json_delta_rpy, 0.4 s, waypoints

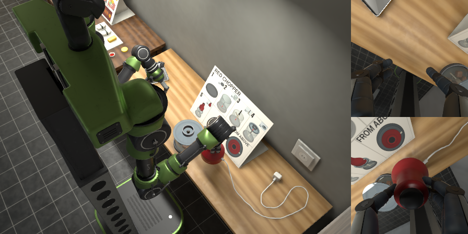R 386 -192 1003, 0 0 -100, -50 -87 0, 47, tips 0 -31 145, 12 33 146, -12 33 147. L 360 235 972, -1 3 -100, 44 -90 -3, 70, tips 0 44 145, 12 -43 146, -12 -43 146. Base. Camera -108 -711 2217, 30 49 -82, 83 -56 -4

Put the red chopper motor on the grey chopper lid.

{"right": {"position": {"x": -10.5, "y": 66.7, "z": 40.2}, "grip": 0.26, "thumb": {"thumb_x": 0.0, "thumb_y": 33.6, "thumb_z": -13.8}, "index": {"index_x": 0.0, "index_y": -30.0, "index_z": -9.0}, "middle": {"middle_x": 0.0, "middle_y": -30.0, "middle_z": -9.0}}, "left": {"position": {"x": -0.1, "y": 0.0, "z": -0.2}, "thumb": {"thumb_x": 0.0, "thumb_y": 0.2, "thumb_z": -0.3}, "index": {"index_x": 0.0, "index_y": -0.2, "index_z": 0.0}, "middle": {"middle_x": 0.0, "middle_y": 0.3, "middle_z": 0.0}}, "base": {"forward": 0.1, "left": -0.1, "turn_left": 0.0}}
